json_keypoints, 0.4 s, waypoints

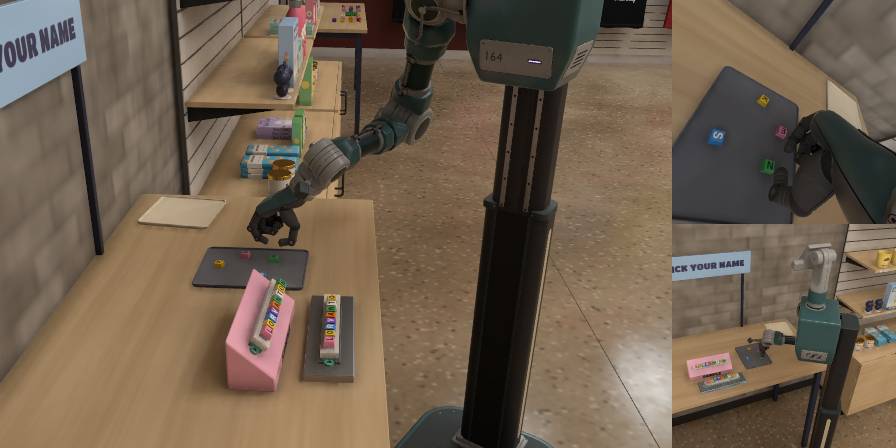R 303 -382 37, 0 -2 -100, 32 -95 2, 11, tips 17 29 107, 17 66 108, 6 44 74, -10 40 66, -21 39 59. Base. Camera 1329 456 678, -76 -51 -41, -56 83 2
{"arm": {"points": [302.6, -379.5, 156.8, 297.6, -367.2, 36.6, 307.6, -396.2, 37.1], "thumb": [17.1, 28.9, 106.6], "index": [17.3, 65.6, 108.3], "middle": [6.1, 43.6, 73.8], "ring": [-9.8, 39.9, 66.4], "little": [-21.1, 39.3, 59.3]}, "base": [0.0, 0.0, 0.000]}

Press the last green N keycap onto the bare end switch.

{"arm": {"points": [301.0, -382.6, 141.9, 292.9, -370.2, 21.9, 310.0, -395.2, 21.9], "thumb": [17.7, 28.7, 106.7], "index": [17.1, 65.3, 108.2], "middle": [6.0, 43.1, 74.0], "ring": [-9.9, 39.8, 66.4], "little": [-21.6, 39.3, 59.5]}, "base": [0.1, 0.0, 0.000]}
